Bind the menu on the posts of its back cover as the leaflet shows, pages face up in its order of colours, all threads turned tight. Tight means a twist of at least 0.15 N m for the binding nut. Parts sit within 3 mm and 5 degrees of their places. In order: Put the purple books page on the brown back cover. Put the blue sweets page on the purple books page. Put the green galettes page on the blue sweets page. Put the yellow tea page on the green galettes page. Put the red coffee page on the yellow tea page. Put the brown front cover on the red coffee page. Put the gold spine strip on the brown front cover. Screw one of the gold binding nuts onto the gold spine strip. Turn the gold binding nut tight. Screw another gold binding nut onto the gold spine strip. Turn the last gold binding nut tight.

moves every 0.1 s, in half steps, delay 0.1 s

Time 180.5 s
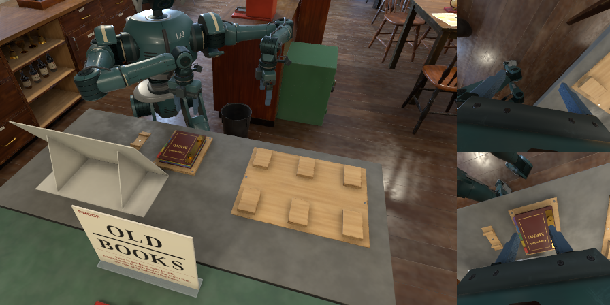C542 R462667495500600500595500469059e392622467 L539670528500600500510500400109e562628598

hold
hold
hold
hold
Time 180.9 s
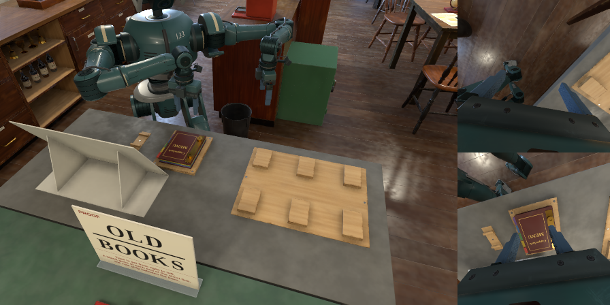C542 R462667495500600500595500469059e392622467 L539670528500600500510500400109e562628598

done
